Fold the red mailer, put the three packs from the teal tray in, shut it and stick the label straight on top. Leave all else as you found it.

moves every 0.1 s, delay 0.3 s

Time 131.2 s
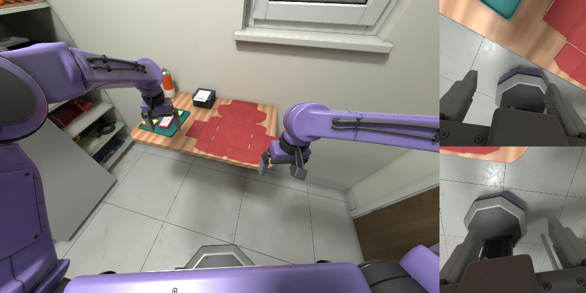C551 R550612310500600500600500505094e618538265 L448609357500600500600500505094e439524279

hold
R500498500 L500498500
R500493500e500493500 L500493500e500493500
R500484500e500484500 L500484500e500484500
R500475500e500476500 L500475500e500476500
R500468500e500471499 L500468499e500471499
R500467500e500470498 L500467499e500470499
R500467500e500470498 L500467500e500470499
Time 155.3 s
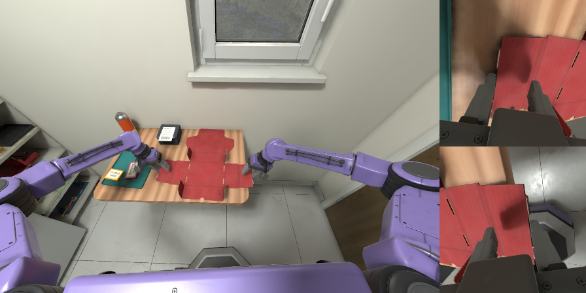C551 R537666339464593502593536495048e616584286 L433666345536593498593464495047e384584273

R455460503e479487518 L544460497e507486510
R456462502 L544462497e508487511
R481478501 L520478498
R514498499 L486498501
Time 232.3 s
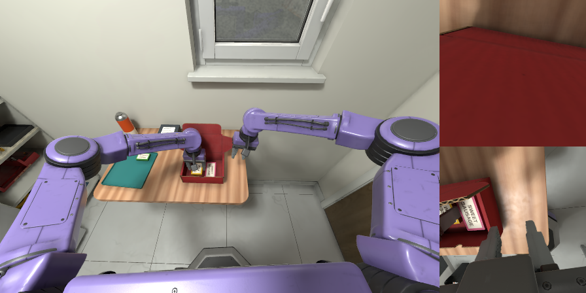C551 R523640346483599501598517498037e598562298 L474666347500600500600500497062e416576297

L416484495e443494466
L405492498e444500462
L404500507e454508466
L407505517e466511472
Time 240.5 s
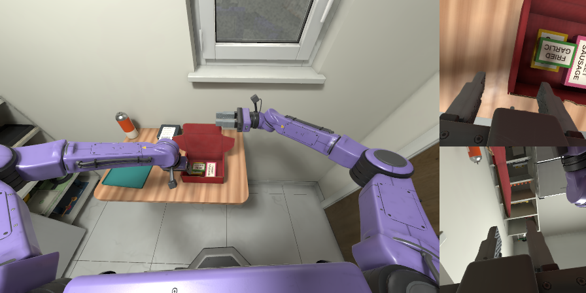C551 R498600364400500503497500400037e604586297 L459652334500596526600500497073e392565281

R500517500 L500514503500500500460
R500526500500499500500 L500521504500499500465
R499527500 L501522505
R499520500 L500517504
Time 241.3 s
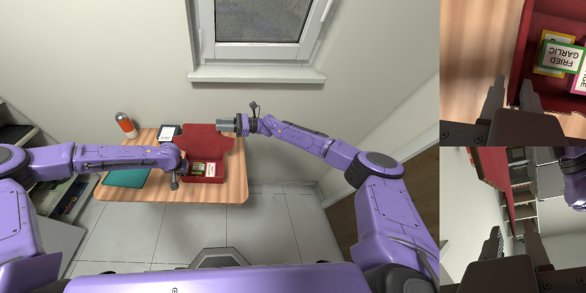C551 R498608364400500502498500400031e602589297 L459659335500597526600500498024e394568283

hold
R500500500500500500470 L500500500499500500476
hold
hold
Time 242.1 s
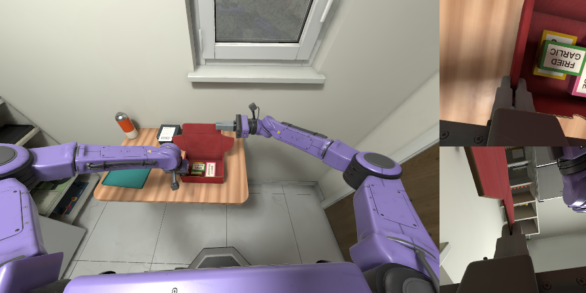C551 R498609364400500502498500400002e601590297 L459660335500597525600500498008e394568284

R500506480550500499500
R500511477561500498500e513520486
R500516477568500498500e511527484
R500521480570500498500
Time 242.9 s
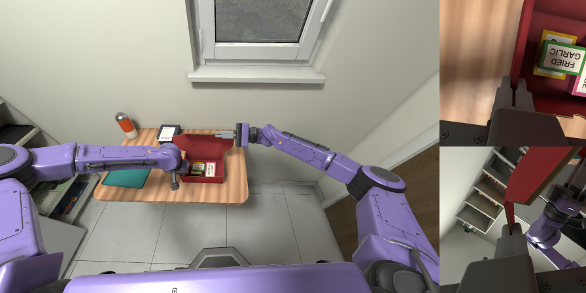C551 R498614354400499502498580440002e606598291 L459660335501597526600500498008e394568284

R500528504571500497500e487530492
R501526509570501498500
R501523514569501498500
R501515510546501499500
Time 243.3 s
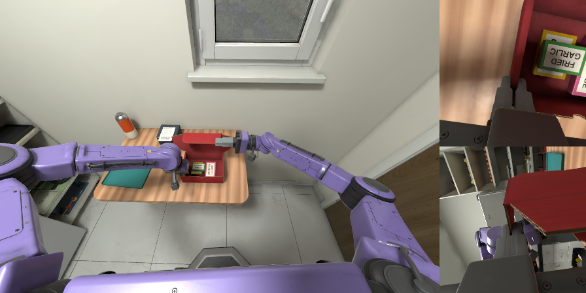C551 R498623352400500501500599512002e606606288 L459660335500597525600500498008e394568284

R500501501506501500500
R500488492468501501500
R500478488444500501500e518479501
R501474490434500502500e517476503
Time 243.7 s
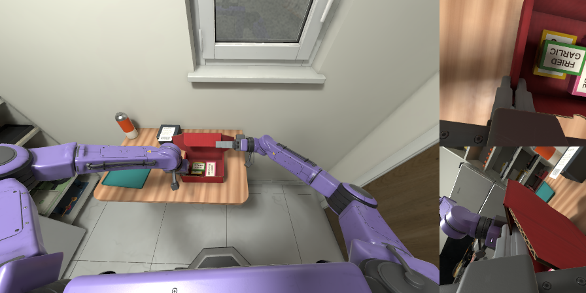C551 R498630355400500501501572569002e600615286 L459660335501597526600500498008e394568283

R501472494430500502500
R501476498441500502500
R500484499461500502500
hold
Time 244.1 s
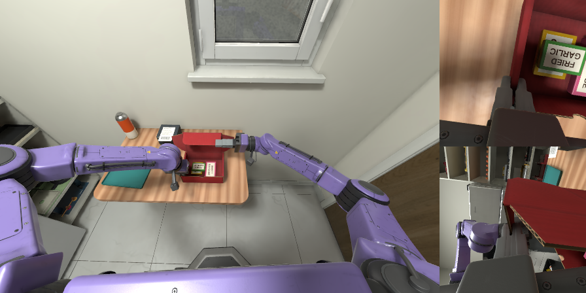C551 R498624352400501501501598521002e604610287 L459660335501596526600499498008e393568283

hold
hold
hold
R500497500495500500526 L500500499500500500520
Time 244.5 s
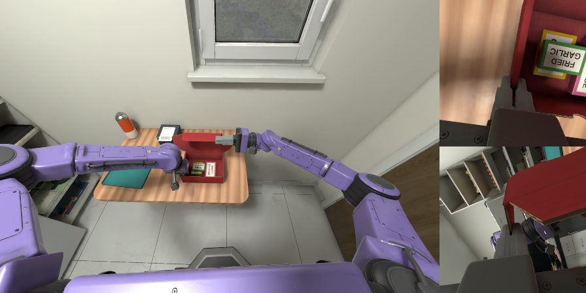C551 R498619352400500501500598478002e607603289 L459660335501597525600500498008e394568283

R503496501492500500500 L500497499
R516496501494499498500 L499484497500501500500
R530497501502498496500 L496470496499505499500e488490487
R536499501517495488500 L488461502498516498500e478492477
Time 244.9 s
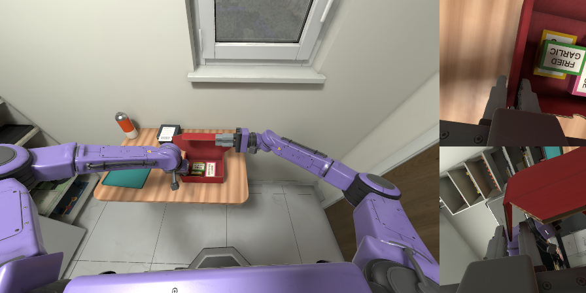C551 R498619352400500501500597475028e607603289 L459660335501597525600500498028e394568283

R533500502531491481500 L480459511495529496500e474499473
R527500504542487475500 L472461520494539495500
R523501507546485472500e504473505 L469464525493544493500
R521502509547483472500 L469466527494546493500
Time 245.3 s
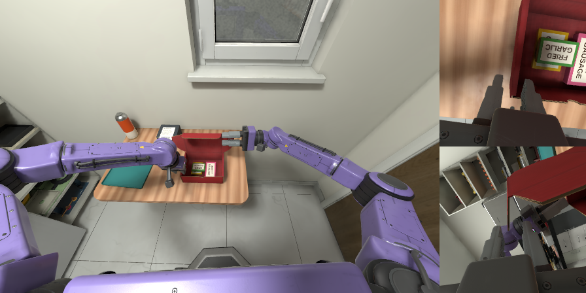C551 R506618352400506499507598480028e610600287 L457651335504597524599499489028e390566280

R521503510547481472500 L472467528496547492500
R520504511546477473500 L478468530500548491500
R517506511545473473500 L485470532504548490500e508508511
R513508512543469474500 L493474535509547488500e511513515
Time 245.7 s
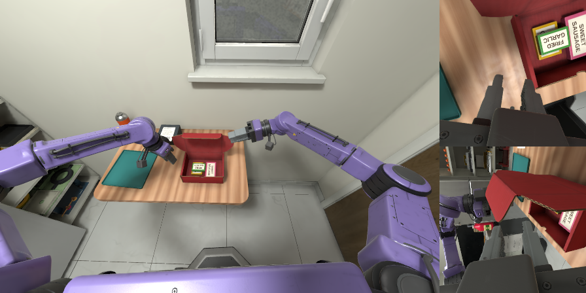C551 R514618354407537494533589532028e612591288 L447640342519598512584490447028e385567273

R511510513541466474500 L499476537513545486500
R509511514539464474500 L505480537515544485500
R506514514536464474500e478490516 L510484535516541485500
R499520512530470478500e479498514 L515498527513531488500
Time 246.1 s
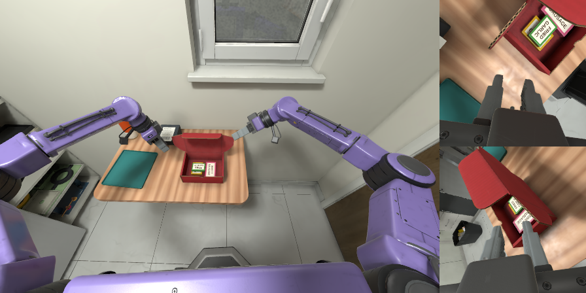C551 R519620358423564494536550578028e610585292 L442631353533594502545486412028e386569276

R493527509522477483500 L518513517509520492500
R489528506513486490500 L517521508
R488525503 L514521503
R492516501503498498500 L509514500501501499500
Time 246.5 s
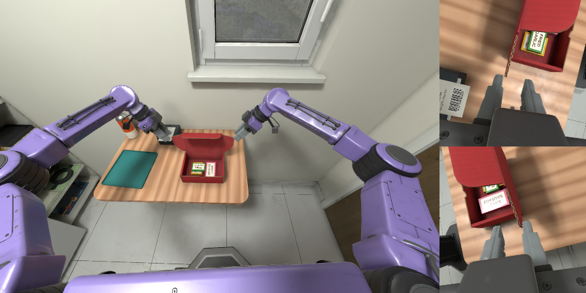C551 R520624362443582497513513598028e603581297 L445626362546589499507496400028e393573283

hold
hold
hold
hold
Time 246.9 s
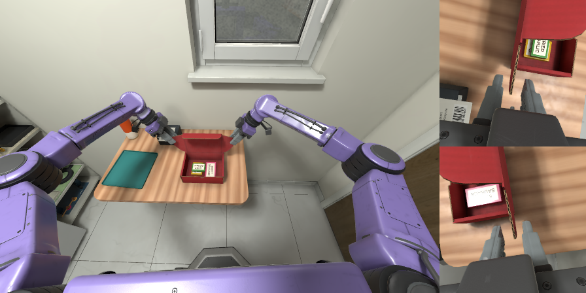C551 R517633363450587501502500600028e599584299 L450633364550587499498499400028e396577286

hold
R500500500500500500472 L500500500500500500472
hold
hold
hold
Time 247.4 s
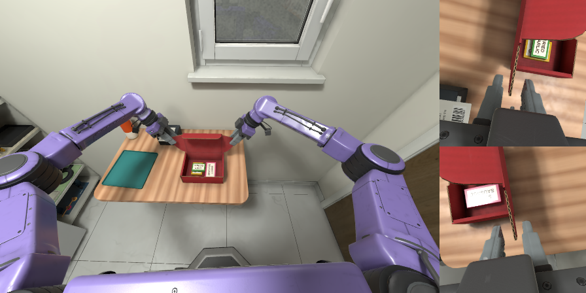C551 R517633363450587501502500600028e599584299 L450634364550587499498500400028e396577286

R499500498500505500500 L500500498500495500500
R499500494500514500500 L500500494500486500500e484499486
R498500489500528500500 L501500489500472500500e474497477
R496500484500541500500 L504500484500459501500e468493468
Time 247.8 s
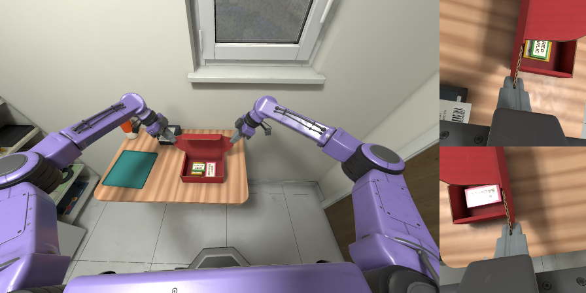C551 R517633363450587501502500600002e599584299 L450634364550587499498500400002e396578286

R492500482500550500500 L506500481500450501500
R489500481500555500500e507478496 L510500480500446500500
R486500482499556500500e493480505 L513500481500444500500
R484500484499557500500 L516500483499444500500
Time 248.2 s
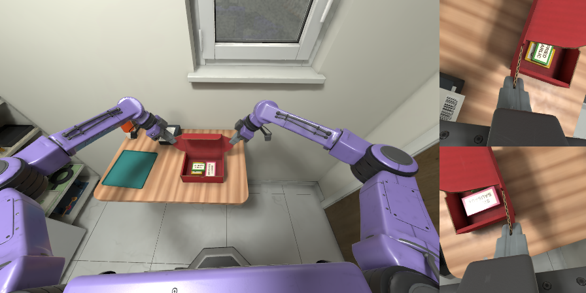C551 R516633361452587513525500597002e604582296 L450633362549587511522500402002e389576280

R482500487499557500500 L518500486499444500500e508478507
R480500491500557500500 L520500489499444500500e520479520
R479500495500555500500 L521500493500445500500e531479530
R479500498500553500500 L521500497500446500500e540477536
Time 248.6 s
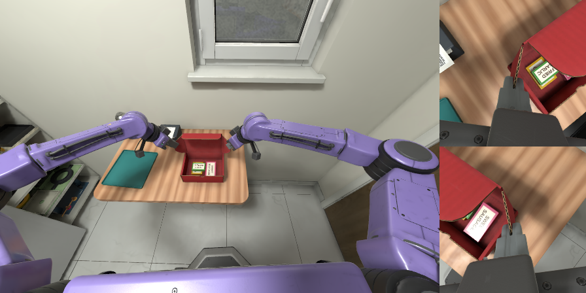C551 R512633355468587538576500565002e605575296 L453633356533587537574500433002e383570272

R482500500500543500500 L517500500500456500500e540481533
R489500501500528500500 L511500501500472500500
hold
hold
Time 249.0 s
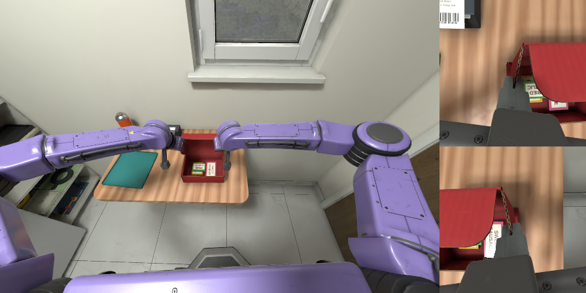C551 R506633352495587549600500509002e588568304 L460633353507587549599500488002e390563279

hold
hold
R503501500500493500540 L497500500500507500540
R508501498500487500540 L492501498500513500540
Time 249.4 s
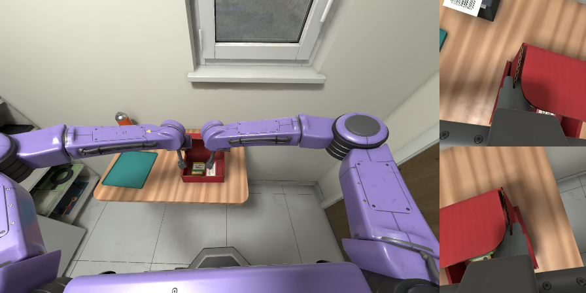C551 R503633352507587549599500485002e579566306 L463633353495587549599500511002e397560284

R518502488500486500540 L482502489500514500528
R530502479 L469503481
R552502481e555502479 L447502484e460513458
R568501492e564506471 L432501495e459518453
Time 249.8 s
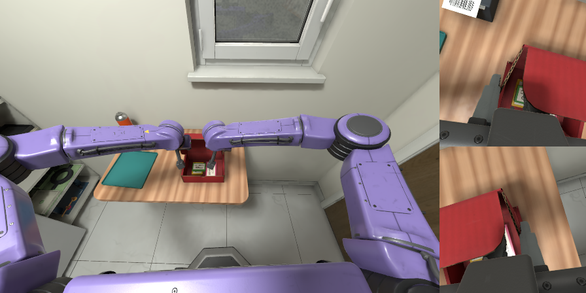C551 R504633352505587549600500490038e581566305 L462633353497587549600500506042e395561283

R559501510501498500500 L442501512500502500500e473513467
R535501521501496500500 L467501523501505500500e489509487
R504502519503489500500 L499502520504511500500
R482502511506482500500 L519502510506519499500
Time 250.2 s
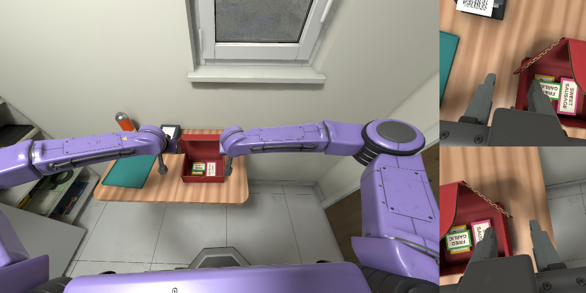C551 R517633348501587550600500499047e596567300 L448634349501587550600500498047e384564272

R472503504510470502500 L529503503510530498500
R471502503513461503500 L529502501512539496500
R477503506514456506500e526521483 L525503504513544494500
R483503510514456507500 L519503508513544492500
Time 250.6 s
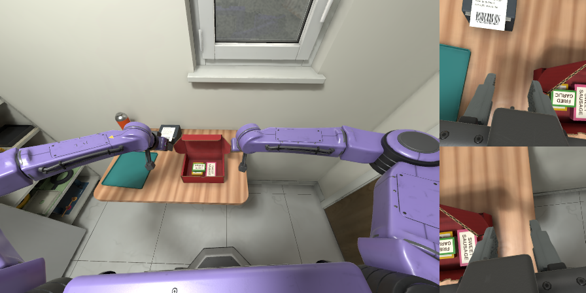C551 R524634352496585552600500508047e603569296 L442634354506585552599500488047e381567267

R487504512512458509500 L514503511512542491500e495520494
R489503511511459509500 L510503512511540490500e498526500
R490503510510461510500e508497493 L509502512510538490500e503529507
R491501510509465510500e502498498 L509502510509535490500
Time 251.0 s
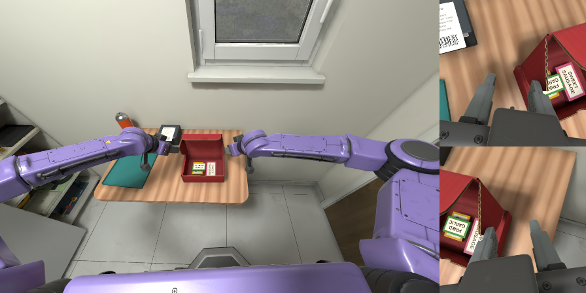C551 R516635354468577555587501549047e609575293 L451635355534578553585498447047e378571265

R492500510508469509500e499511500 L510501508508532490500
R492500510507471509500 L511501506506531490500
R490501508505467510500 L512501506505534489500
R487502507504461511500 L515501505504539488500
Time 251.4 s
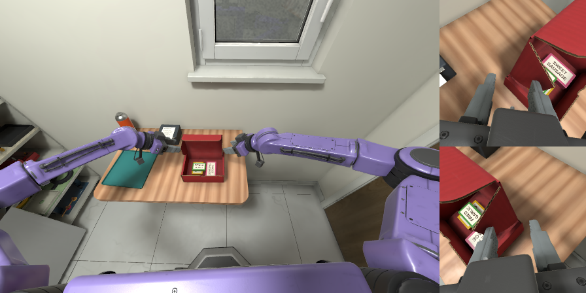C551 R512637357439568541558502581047e613576290 L453636359561568540556498417047e379579266

R484501506503457512500 L517501505502543488500
R482500504502458512500 L517501504501541489500
R483499501502472510500 L516500502501527493500
R485498499502489506500 L515500500501510496500
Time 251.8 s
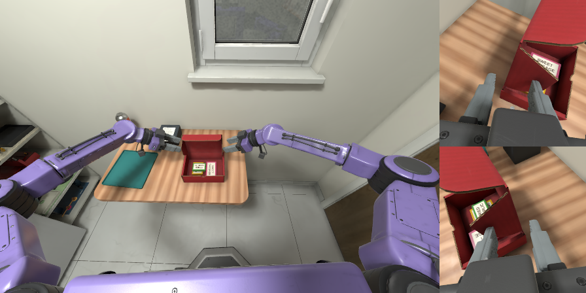C551 R510637360425561525532501595047e611587291 L456637360577560522528499404047e385587274

R487498498501503503500 L514499499501496499500e496504496
R488497499501510501500 L512498498501490500500
R492499500500509500500 L508499500500491500500
R495500501500506500500 L504500501500494500500
